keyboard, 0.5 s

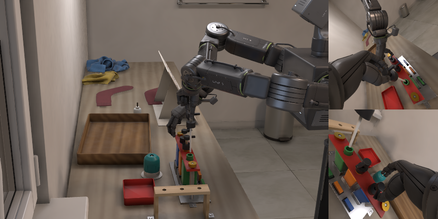R 73 663 1553, 0 100 0, -89 0 -45, 53, tips 4 7 103, 20 73 105, 5 72 105, -8 34 56, -18 33 50. L 96 542 1424, -1 100 0, 16 0 -99, 15, tips 12 -25 104, 20 -53 105, 5 -52 106, -8 -36 47, -18 -35 43. Base. Camera 835, 1 35 94, 100 -2 0

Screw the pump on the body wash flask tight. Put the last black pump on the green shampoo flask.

R> s1 z4 thumb 8 0 0 L> x15
